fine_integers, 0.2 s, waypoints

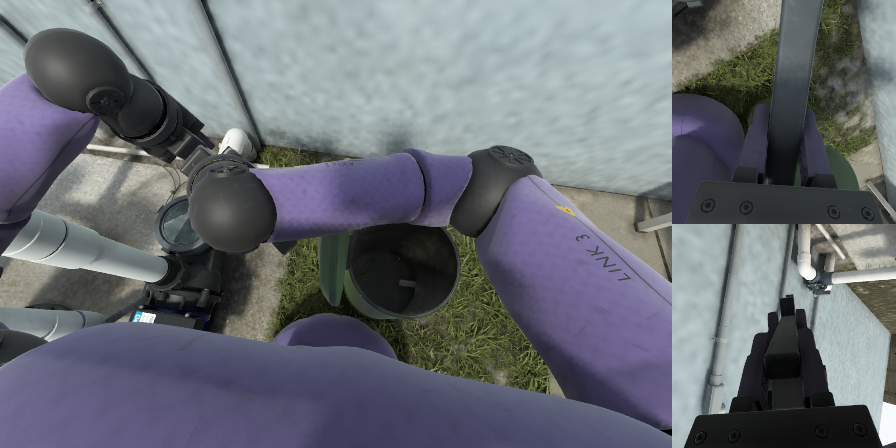R 358 196 601, 53 54 -65, -82 52 -24, 21. L 405 256 573, 30 4 -95, 82 -52 24, 21. Camera 196 11 900, 35 6 -93, 16 -99 0
35810,19624,60134,-12082,19515,2428,2064,40482,25646,57322,26089,14689,4275,2065

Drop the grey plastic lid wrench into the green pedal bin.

35729,19645,60122,-12123,19481,2442,35,40517,25579,57324,26076,14832,4143,4364
